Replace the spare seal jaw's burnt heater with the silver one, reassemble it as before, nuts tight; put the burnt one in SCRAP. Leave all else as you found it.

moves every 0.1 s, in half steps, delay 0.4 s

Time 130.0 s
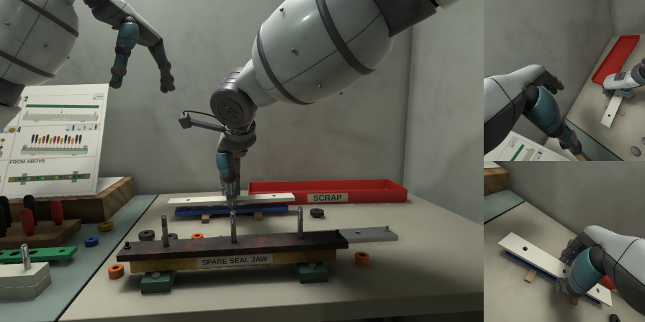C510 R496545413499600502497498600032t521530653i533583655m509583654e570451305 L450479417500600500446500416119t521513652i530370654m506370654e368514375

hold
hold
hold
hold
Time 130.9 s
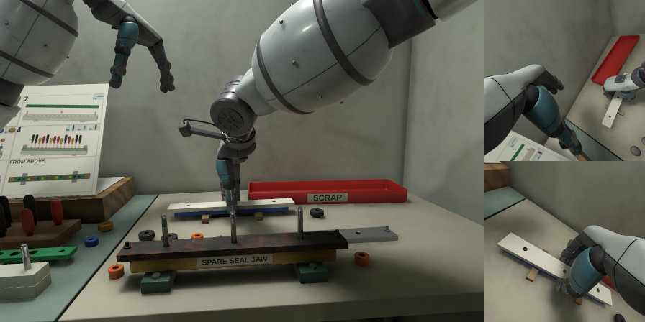C510 R496548413499600503497497600032t521530652i533582654m509583654e570453305 L450479417500600500446500416119t521514652i530370654m506370654e368514375

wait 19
Rt501513497i500494498m500494498
Rt500501500i500499500m500499500
Rt500499500i500501500m500501500
hold
Ri500501500m500501500
Rt500500499i500501500m500501500
Rt500496500i500505500m500505500
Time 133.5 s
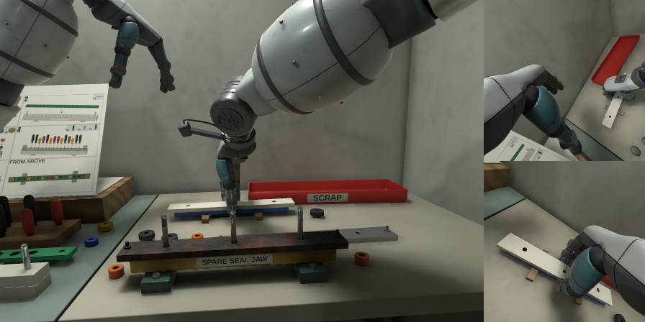C510 R496548413499600503497497600034t521528653i533583654m509583654e570453305 L450479417500600500446500416119t521514652i530370654m506370654e368514375

Rt500492501i500511500m500511500
Rt501489501i500512500m500512500
Rt501493501
Rt501498500
hold
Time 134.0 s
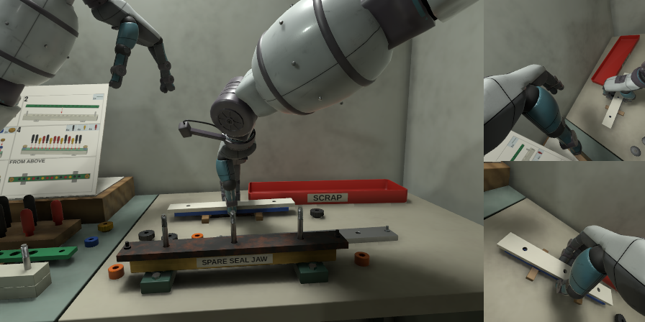C510 R496549413499600503497497600039t521527652i533585655m509586654e570453305 L450479417500600500446500416119t521513652i530370654m506370654e368514375

Rt500501500
hold
R500490500
R500468500
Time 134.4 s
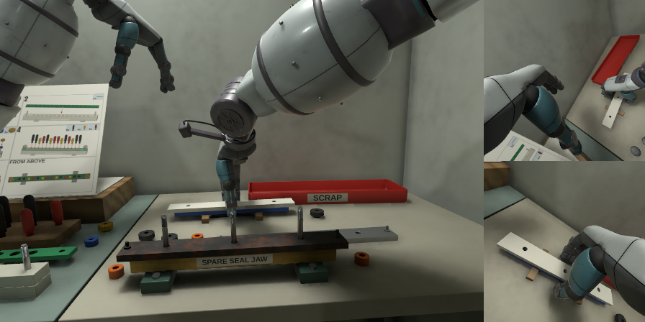C510 R496549413499600503497497600059t521518653i533597655m509598654e570453305 L450479417500600500446500416119t521513652i530370654m506370654e368514375

R502442498e503462492
R501420492e506446487
R501414478e511440477
R502422460e521446467
R503438438e531452456
R505462414e538466449
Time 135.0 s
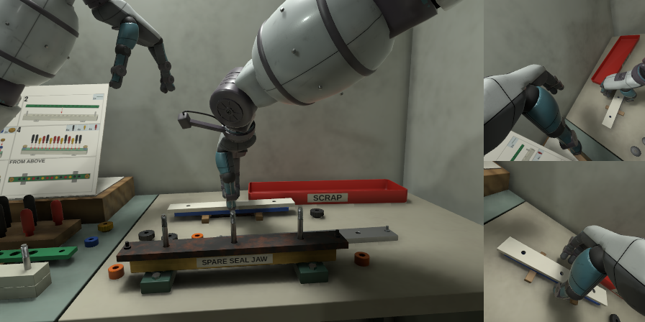C510 R496543412499600503497497600059t521518653i533597655m509598654e571449304 L450479417500600500446500416119t521513652i530370654m506370654e368514375

R505480398e545480442
R505494387e545488440
R505500384498498500500e544490438
R503502383e542492438
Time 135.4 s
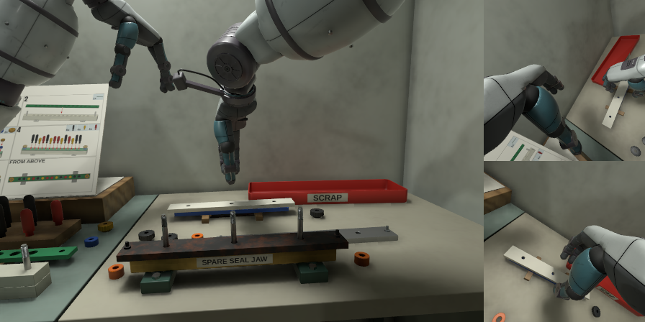C510 R496527405499600503497497600059t521518653i533597655m509598654e575438298 L450479417500600500446500416119t521513652i530370654m506370654e368514375

R503500385498500500500e540494437
R505500389e538498439
R505504402e530498446
R503508424
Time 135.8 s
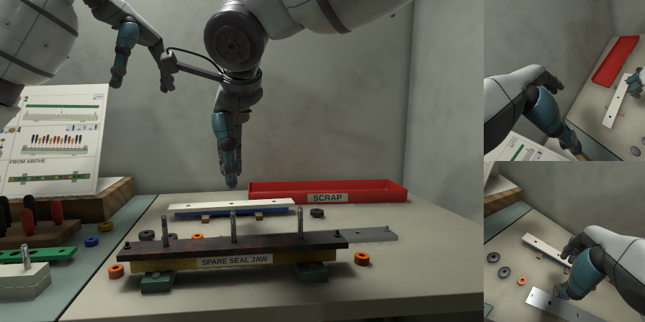C510 R497524382499600504496496600059t521518653i533597655m509598654e585435285 L450479417500600500446500416119t521513652i530370654m506370654e368514375

R502522450
R500540476
R499562492e504544513
R500576498e501552518
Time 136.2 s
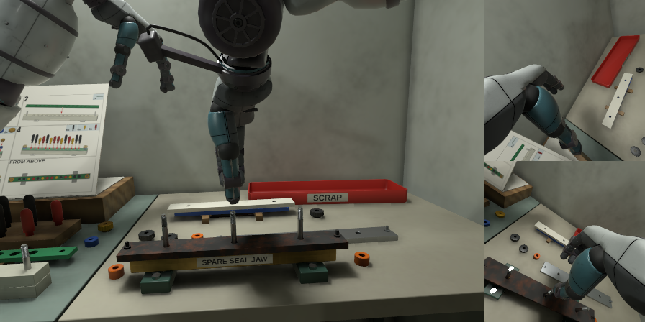C510 R498524359500600504496496600059t521518653i533597655m509598654e593434272 L450479417500600500446500416119t521513652i530370654m506370654e368514375

R500572498e502548516
R498554498e500540510 Le504504501
R500528500e501526504
R500512500e500512502
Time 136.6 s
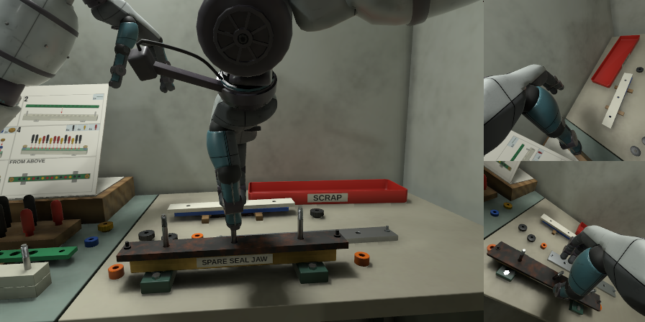C510 R499532352500600503497497600059t521518653i533597655m509598654e595440270 L450479417500600500446500416119t521513652i530370654m506370654e368514375

Re500502502
Le498498502
hold
hold
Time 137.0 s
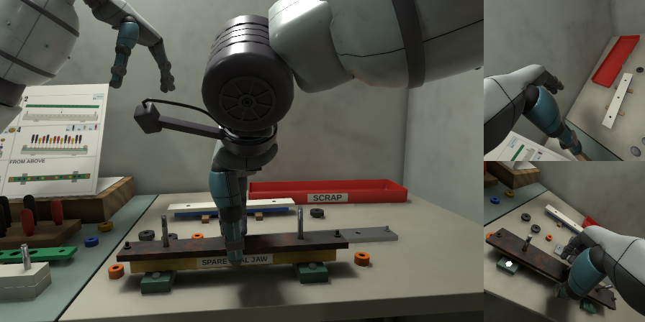C510 R499543352500600503496497600059t521518653i533597655m509598654e595448273 L450479417500600500446500416119t521513652i530370654m506370654e368514375

R500502500
R501496504502500500500
hold
hold
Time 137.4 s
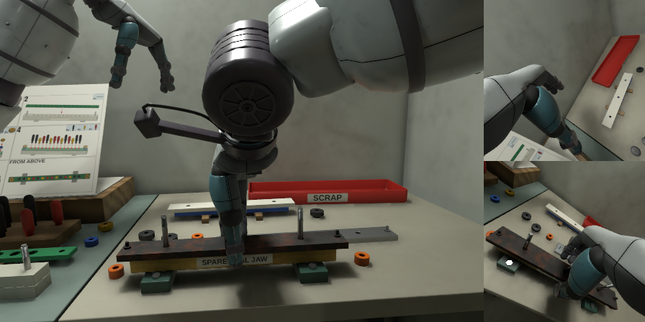C510 R499543352500600503496497600059t521518653i533597655m509598654e595448273 L450479417500600500446500416119t521514652i530370654m506370654e368514375

hold
Rt500504500i500497500m500497500
Rt500505500i500495500m500495500
Rt500505500i500495500
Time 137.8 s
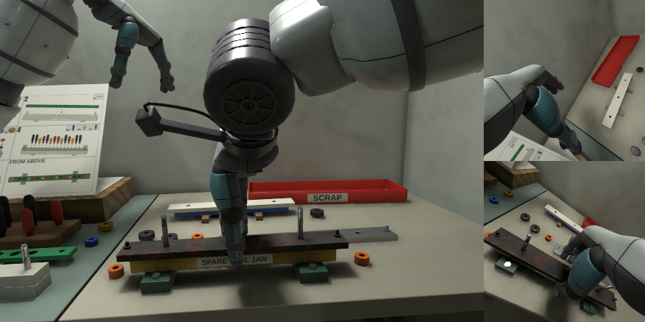C510 R499543353500600503497497600059t521518653i533597655m509598654e595448273 L450479417500600500446500416119t521514652i530370654m506370654e368514375

Rt500504500i500495500m500495500
Rt500504500i500495500m500495500
Rt500504500i500495500m500495500
Rt500499500i500495500m500495500
R500500500i500495500m500496500
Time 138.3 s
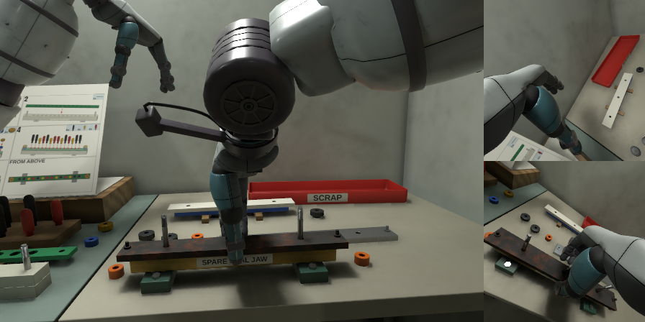C510 R499543353500600504497496600050t522523653i533592655m509593654e595448273 L450479417500600500446500416119t521514652i530370654m506370654e368514375

Ri500495500m500496500
Ri500495500m500496500
Ri500501500m500495500
Rt500509499i500497499m500498499
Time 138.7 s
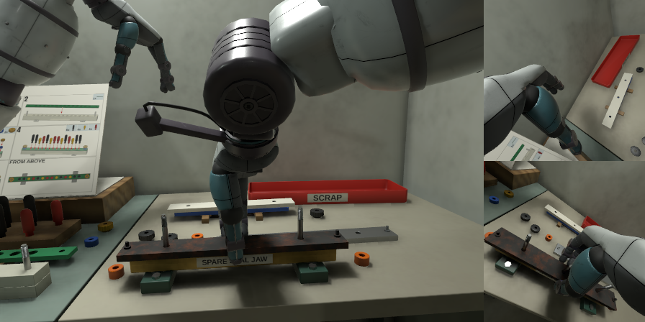C510 R499543353500600503497496600042t522524654i533587655m509587654e596448273 L450479417500600500446500416119t521514652i530370654m506370654e368514375

Rt501517497i499493498m500495498
Rt502523495i499489497m500491496
R500496500
R498488498i499488497m499489496
R498476498
R498464498t501521496
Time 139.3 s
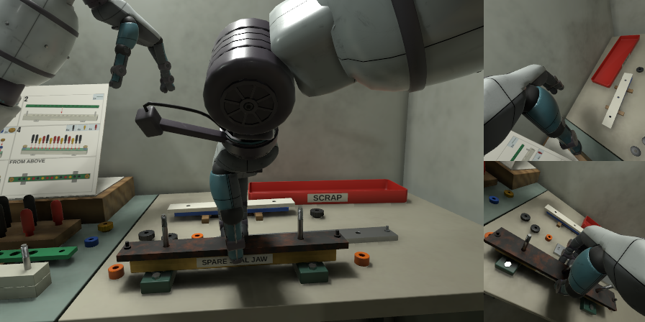C510 R499543353500600504497496600038t521525653i534583655m509584654e596448273 L450479417500600500446500416119t521514652i530370654m506370654e368514375

R500454498
R500452498e498460490
R500454498e498458490 Le500500500
R500454500
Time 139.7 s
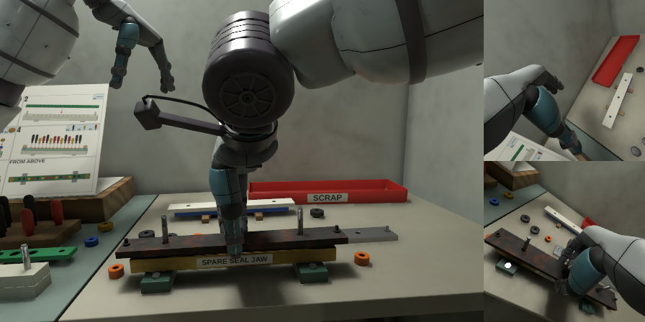C510 R499541353500600503497497600036t522526653i534583655m509583654e596447272 L450480417500600500446500416119t521513652i530370654m506370654e368514375

R500452500
R500456498
R500464500
R500480500
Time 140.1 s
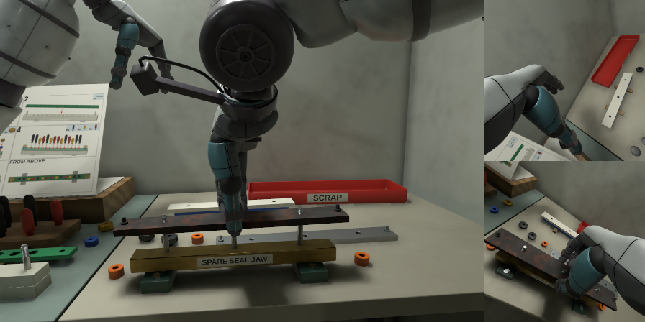C510 R499532353500600504496496600036t521527653i534583655m509584654e595441270 L450479417500600500446500416119t521514652i530370654m506370654e368514376

hold
hold
hold
R511500520e498494502
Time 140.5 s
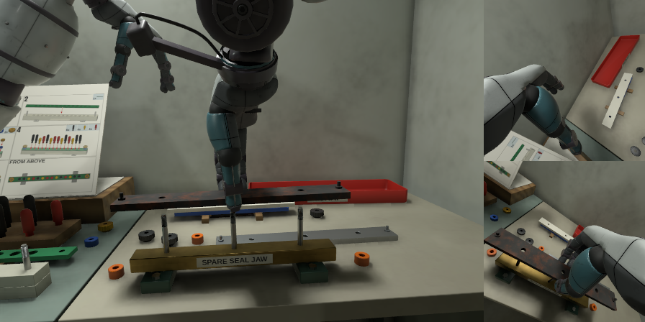C510 R499524352500600504496496600036t521526653i534583655m509583654e595435268 L450479417500600500446500416119t521514652i530370654m506370654e368514375

R526500540e495496503
R543502565500502500500e497498504
R555504581e495502509
R561506590500504500500e496504512
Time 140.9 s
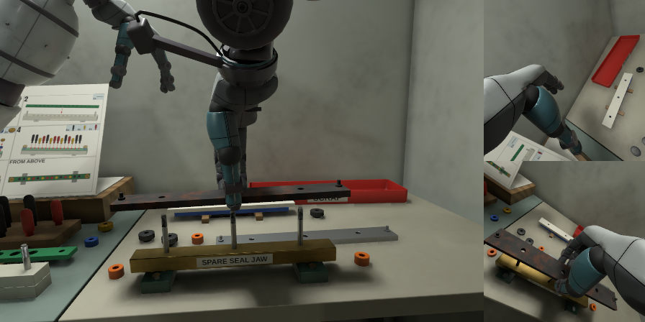C510 R499524352500600504496496600036t521526653i534583655m509583654e595435268 L450479417500600500446500416119t521513652i530370654m506370654e368514375

R565504595500504500500e491504519
R565506595500504500500e488506525
R563504594e486506528
R563504594502504500500e485510530
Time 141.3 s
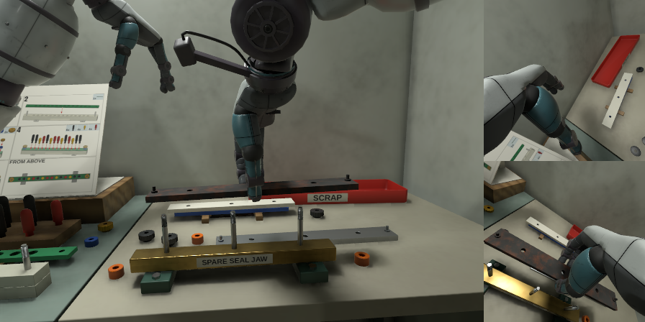C510 R507525365500600503497497600036t521526653i534583655m509583654e595434269 L450479417500600500446500416119t521514652i530370654m506370654e368514375

R565504595e483512534
R563504592500504500500e480512537
R563504592500504500500e478516541
R563504594502504500500e475520545
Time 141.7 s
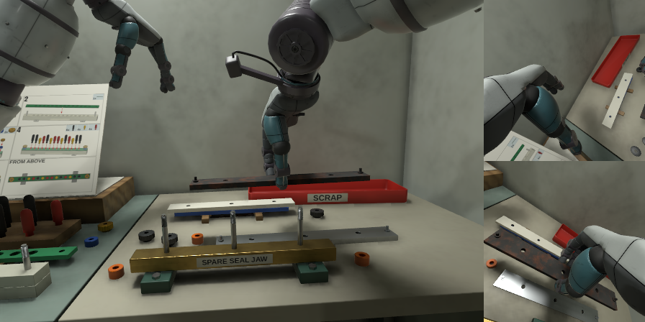C510 R520526385500600502500498600036t521526653i534583655m509583654e592435274 L450479417500600500446500416119t521514652i530370654m506370654e368514375

R563506594502504500500e475526543
R563502594502504500500e470530550
R563504594502504500500e468538550
R561504592502504500500e463542555
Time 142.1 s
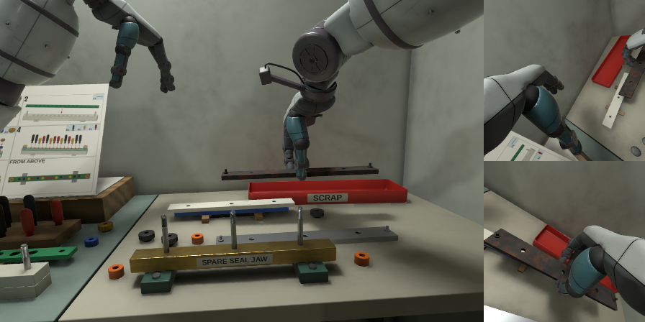C510 R533527404499600502502498600036t521526653i534583655m509583654e588438282 L450479417500600500446500416119t521514652i530370654m506370654e368514375

R558510588e460544553
R546518572502502498500t502522495i498488497m500490497e463544545
R533532549502502498500e470546538
R518542527e480538525
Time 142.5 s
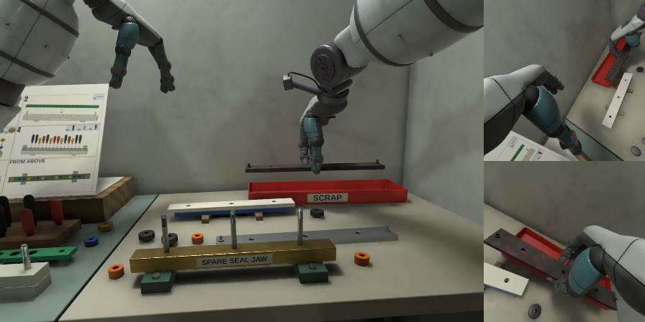C510 R548529427498600502505498600036t521526653i534583655m509583654e582445292 L450479417500600500446500416119t521514652i530370654m506370654e368514375

R508542513e488526512
R501526504
hold
hold
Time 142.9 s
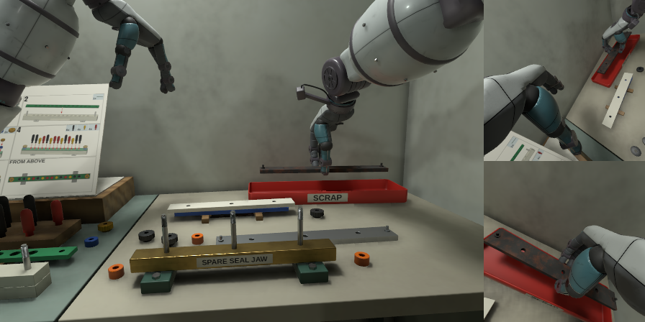C510 R557535440498600502507498600036t521526653i533583655m509583654e574455302 L450480417500600500446500416119t521514652i530370654m506370654e368514375

R498496498
hold
hold
R495514491500500498500
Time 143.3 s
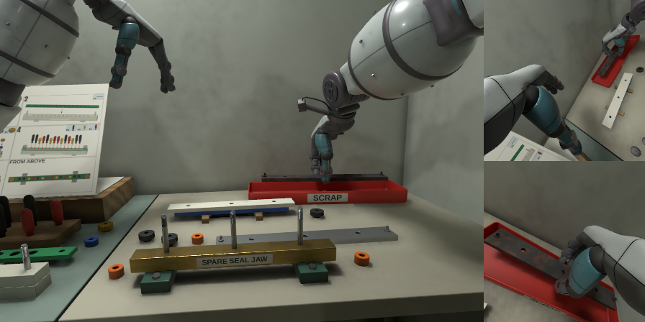C510 R558540441498600503507498600036t521526653i533583655m509583654e572459304 L450479417500600500446500416119t521514652i530370654m506370654e368514375

R494530483501498496500
R494542485
R499540492
R500534498e495514505
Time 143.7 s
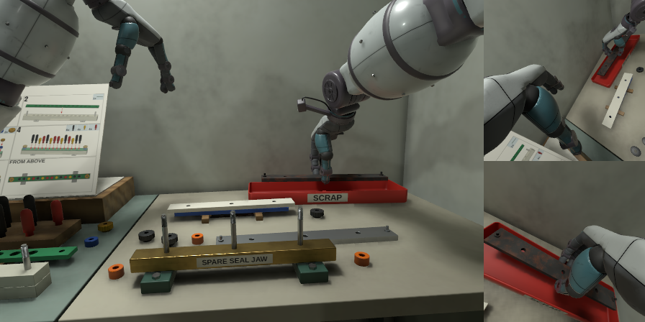C510 R558540441498600503507497600036t521526653i533583655m509583654e572459304 L450479417500600500446500416119t521514652i530370654m506370654e368514375

R500524500
R498508500
hold
hold
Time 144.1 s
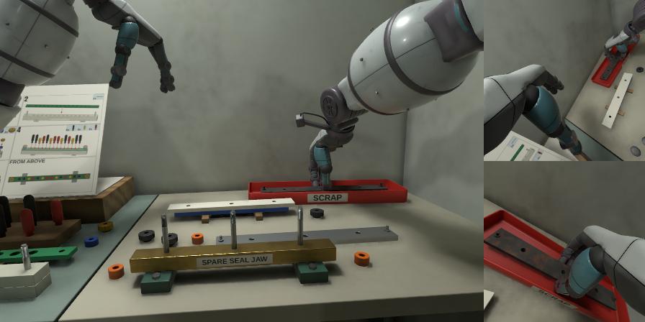C510 R557548439500600503506497600036t521526653i533583655m509583654e573462303 L450479417500600500446500416119t521514652i530370654m506370654e368514375

hold
R500508500t501511498i499494498m500495498
Rt500501500i500499500m500500501
Rt500499500i500501500m500501500
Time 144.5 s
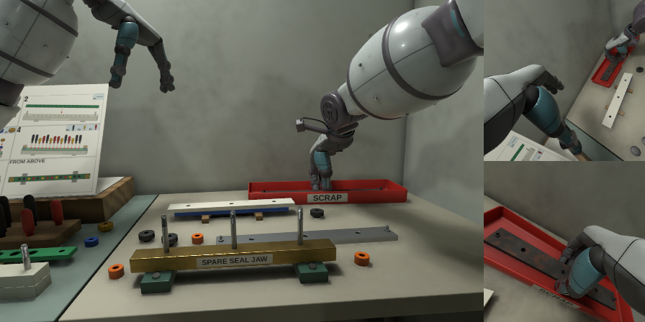C510 R557550439500600503506497600036t521526653i533583655m509583655e573463303 L450479417500600500446500416119t521514652i530370654m506370654e368514375

hold
Rt500498500i500501500m500502499
hold
Rt500494500i500504500m500506500
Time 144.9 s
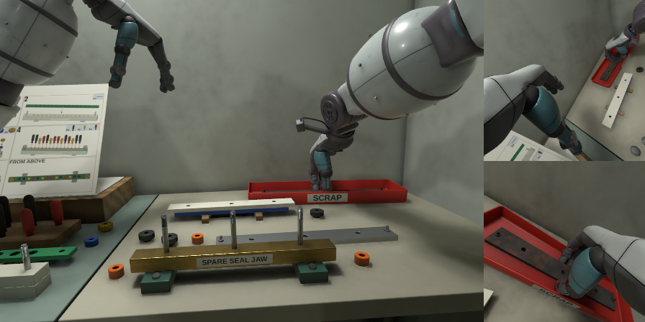C510 R557550439500600503506497600037t521526653i534584655m509584655e572463304 L450479417500600500446500416119t521514652i530370654m506370654e368514375

Rt500493499m500507499
Rt500491499m500508499
Rt500490500m500509500
Rt500489500m500511501
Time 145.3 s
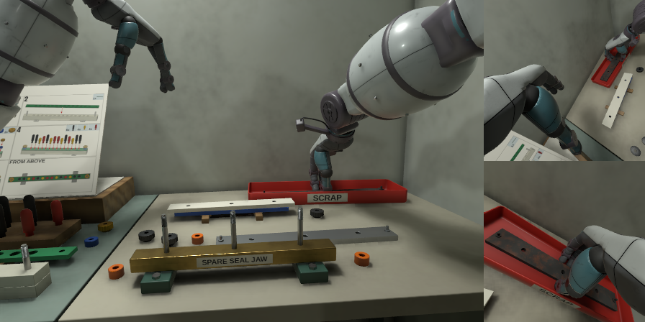C510 R557550439500600503506497600038t521526654i534586655m509584655e572463304 L450479417500600500446500416119t521514652i530370654m506370654e368514375

Rt499488500m500512501
Rt499488500m500512501
R500510500t499487500m500513502
Rt500486500m501515503
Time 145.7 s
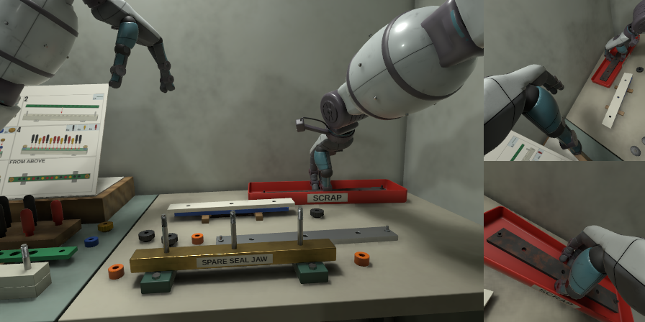C510 R557550439500600503506497600040t522525653i534589655m509583653e572463304 L450479417500600500446500416119t521514652i530370654m506370654e368514375

Rt500485500m501516503
R500498498t500484500m501517503
R500478498m501517503
R500460500t500485501
R500448500t500486500m501513502
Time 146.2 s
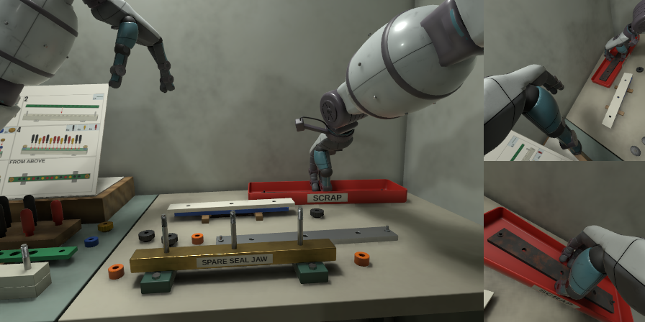C510 R557550439500600503507497600041t521525653i534589655m509584653e572462304 L450479417500600500446500416119t521513652i530370654m506370654e368514375

R500460498t500505501i500501500m500497500e503472496
R502478500t500510500m499494499e501482496
R500496500t500514500m499493498
Rt500507500m499494499
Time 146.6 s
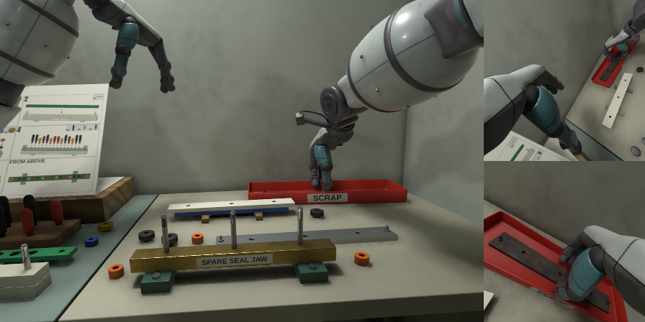C510 R557545439500600503506497600058t521515653i534589655m510598656e573460303 L450480417500600500446500416119t521513652i530370654m506370654e368514375

Rt500505500
Ri500498499m500498499
R496500489i500499499m500501499
R486500472t500497500i500504500m500504500
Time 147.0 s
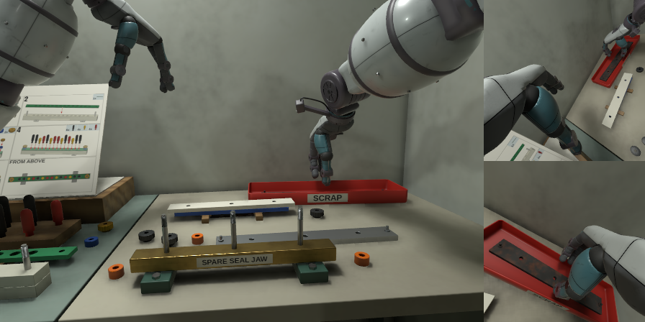C510 R557540439500600503506497600054t521518653i534590655m509596655e574457302 L450479417500600500446500416119t521514652i530370654m506370654e368514375

R478502446500498500500t500493500i500509500m500507501
R469500423500496500500t500492500i500509500m500507501e542462450
R463502408500494500500i500506500e545460442
R456502400e546470438
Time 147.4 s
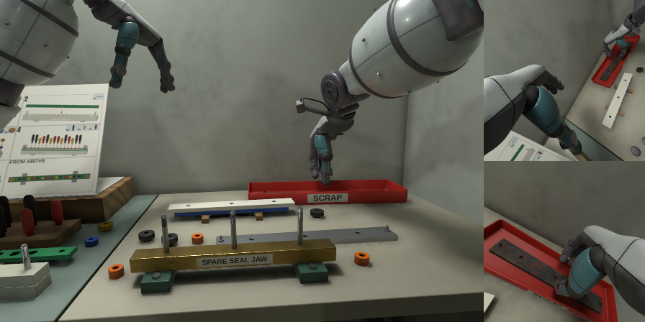C510 R557540438500600503506497600045t521525653i534589654m509591654e574456302 L450479417500600500446500416119t521514652i530370654m506370654e368514375

R457504398500496502500e544478438
R457502398500494502500e542480436
R457502398e537486441
R457506398498496500500e535494443
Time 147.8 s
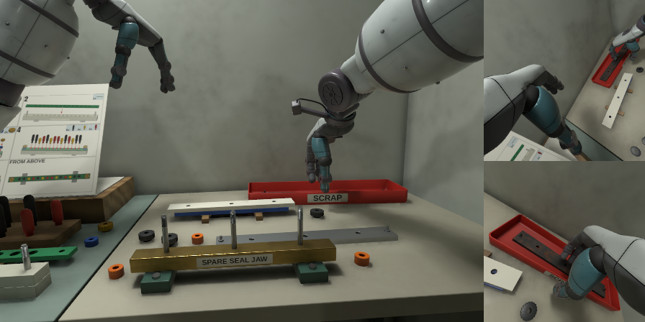C510 R551540424501600504504496600061t521517653i534598654m509599655e582449292 L450479417500600500446500416119t521514652i530370654m506370654e368514375

R458502401498496500500e531494444
R458502403498494502500e528498446
R464504416e523502455
R473504437498496502500e515500468
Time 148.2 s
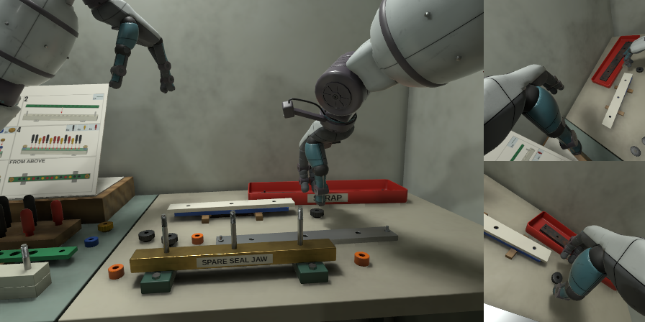C510 R542541402500600505500495600062t521517653i534599655m509599655e592446279 L450480417500600500446500416119t521514652i530370654m506370654e368514375

R483502463e509500481
R492502485
hold
hold
